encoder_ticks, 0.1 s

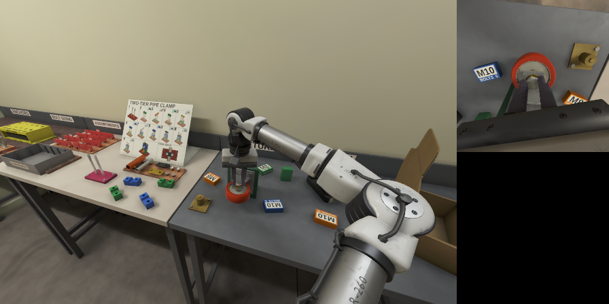R joints 55 106 -77 99 -72 100 -134, 729 -28 130, 0 0 -100, -2 100 0, 20. Torso joints 627. Base. Camera 261 1 514, 87 1 -49, 1 -100 0
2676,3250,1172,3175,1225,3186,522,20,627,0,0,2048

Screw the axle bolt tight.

2682,3276,1150,3174,1248,3160,797,0,627,0,0,2048
